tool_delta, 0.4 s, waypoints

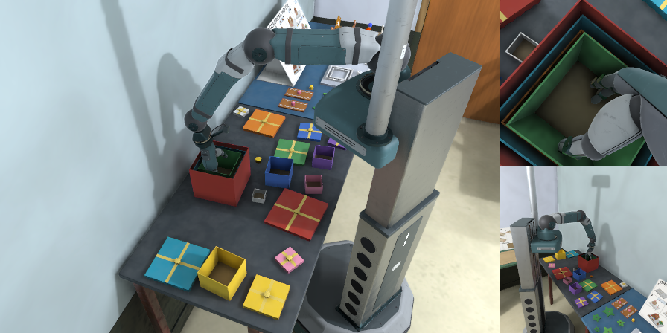R -147 1117 1122, 36 76 54, -18 63 -76, 83, tips 18 18 126, 23 124 115, 4 109 125. Base. Camera 1213, -3 71 70, 100 4 0

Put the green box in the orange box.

R495518522500499500509t500492500i500500500m500501500 B500500500
